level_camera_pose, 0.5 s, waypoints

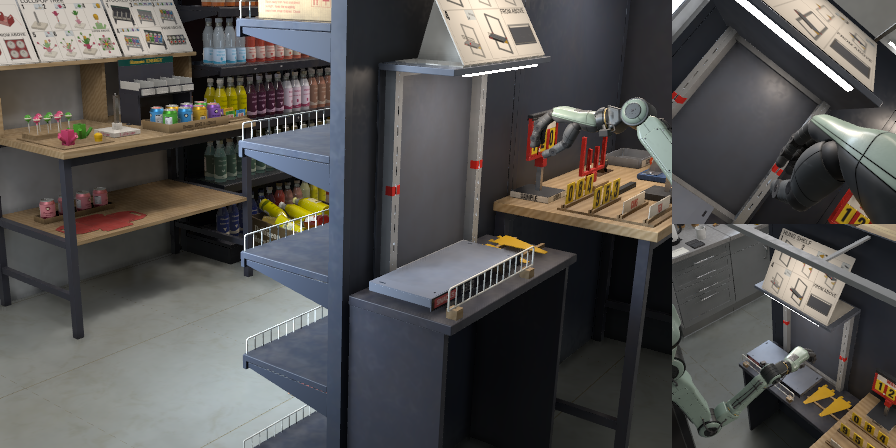R 551 417 2182, -48 80 37, -63 -60 49, 20, tips 20 37 148, 27 76 150, 5 75 150, -16 76 146. Base. Camera 755, 0 28 96, 100 -1 0
R638604796452580537437440549020t500500500i500500500m500500500r500500500 B500500500

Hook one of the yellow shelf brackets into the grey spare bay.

R638635796452580537437440549020
